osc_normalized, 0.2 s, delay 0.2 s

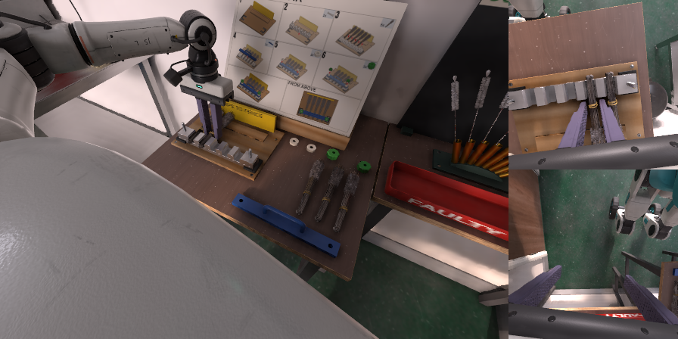R 330 -345 224, 0 0 -100, 0 100 0, 128. L 428 432 31, -6 -1 -100, -17 99 0, 26. Base. Head 38 52. Camera 129 46 453, 49 38 -78, 62 -79 0

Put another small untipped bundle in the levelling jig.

[0.000, 0.000, 0.000, 0.000, 0.000, 0.000, -1.00, 0.010, -0.048, 0.192, 0.000, 0.000, 0.000, 0.60, 0.000, 0.000, 0.000, 0.000, 0.000]
